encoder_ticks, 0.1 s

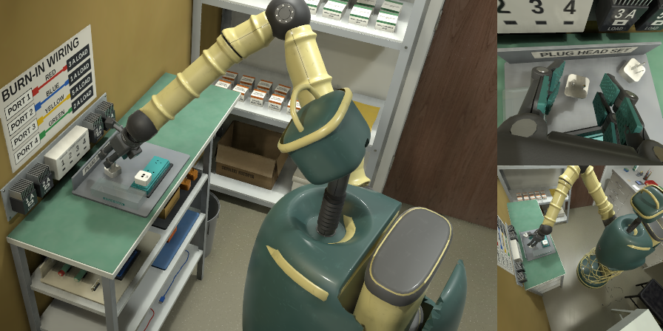R joints 141 18 31 115 -100 -39 100, 791 -106 91, 59 -7 -80, -12 -99 0, 53. Torso joints 516. Base. Camera -232 854 1203, 39 -67 -63, -82 -56 9
3656,2253,2404,3352,908,1599,3181,53,516,0,0,2048

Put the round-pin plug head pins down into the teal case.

3655,2253,2399,3365,859,1606,3213,53,516,0,0,2048
